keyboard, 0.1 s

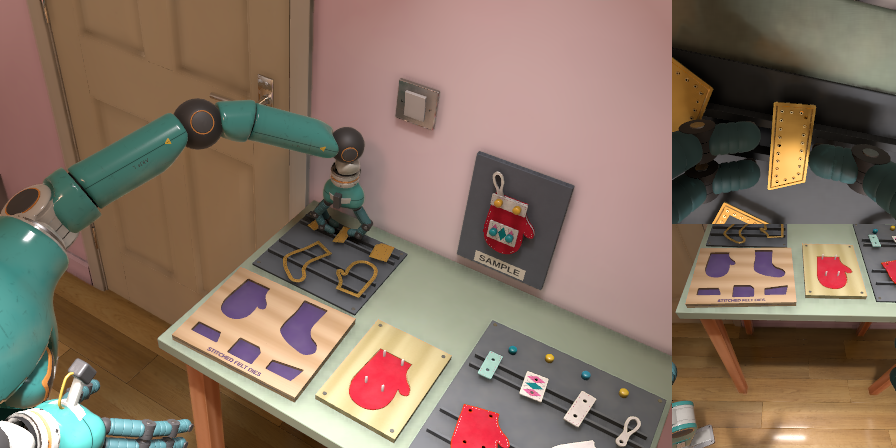R -219 766 549, 44 60 67, 86 -6 -51, 126, tips 0 -75 146, 12 74 147, -12 74 147. L 59 1039 1226, 1 100 2, 91 0 -40, 25, tips 0 22 130, 12 -21 131, -12 -20 131. Base. Camera 1053, 3 64 77, 100 -4 0

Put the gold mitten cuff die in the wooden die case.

L> d1 f2 e1 x1
